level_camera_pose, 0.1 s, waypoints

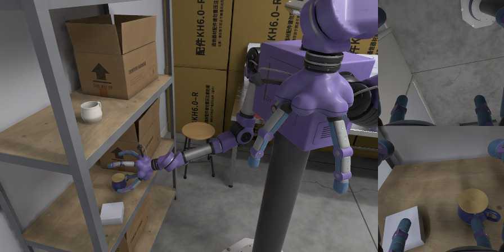R -352 830 1003, -96 28 5, 27 81 53, 178, tips 0 -99 179, 99 0 179, 0 99 179, -99 0 179. L 237 307 441, 0 100 0, -31 0 95, 195, tips 0 110 179, 110 0 179, 0 -110 179, -110 0 179. Camera 1001, 0 49 87, 100 0 0
R412708501404528505527581553178t500500500i500500500m500500500r500500500 L559577360500600500469500595195t500500500i500500500m500500500r500500500

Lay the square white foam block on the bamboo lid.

R411711486407536501530574561178r500499500
